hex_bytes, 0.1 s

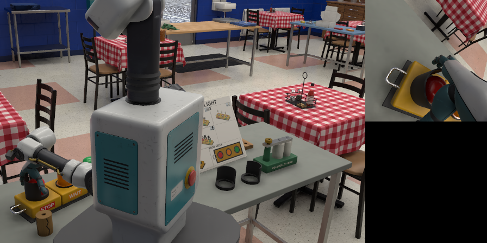R -488 773 1241, 16 98 -16, -68 22 69, 96, tips 15 -36 106, 22 129 108, 4 130 108, -13 131 104, -30 123 86. Base. Camera 854, 2 37 93, 100 -4 0

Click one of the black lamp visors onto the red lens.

7FE7DE79B8008008000007FE7F08067FC8107FB800800800800800800800800800800800800
